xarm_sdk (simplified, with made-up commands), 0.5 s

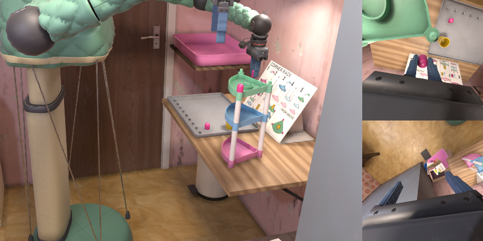R 523 -764 1463, 0 0 -100, 0 100 0, 110. L 789 -62 1127, 0 0 -100, -27 96 0, 24. Base. Camera 382 -1832 1712, 5 91 -42, 100 -3 5
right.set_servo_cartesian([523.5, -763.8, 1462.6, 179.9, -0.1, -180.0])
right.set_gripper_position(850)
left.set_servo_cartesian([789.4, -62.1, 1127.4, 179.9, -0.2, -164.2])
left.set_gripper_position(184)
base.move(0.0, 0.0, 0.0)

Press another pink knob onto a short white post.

right.set_servo_cartesian([523.4, -763.9, 1462.5, 180.0, -0.1, -180.0])
left.set_servo_cartesian([809.9, -164.7, 1182.6, 180.0, -0.2, -164.2])
left.set_gripper_position(0)
